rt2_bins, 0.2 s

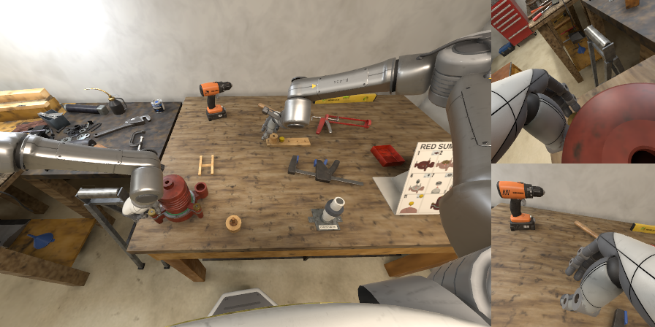R 710 -172 202, 15 39 -91, 93 -36 0, 31, tips 15 27 134, 25 74 136, 7 74 135, -11 43 71. L 469 287 86, 8 -13 -99, -8 -99 13, 31, tips 15 -27 134, 25 -75 135, 7 -74 136, -11 -43 71. Base. Camera 134 -10 692, 65 -9 -76, -14 -99 0

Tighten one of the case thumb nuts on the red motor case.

0 128 128 128 128 128 128 178 128 128 128 128 128 128 128 128 128 128 128 128 128 128 128 128 128 128 193 129 125 128 128 133 128 128 133 128 128 128 128 128 128 128
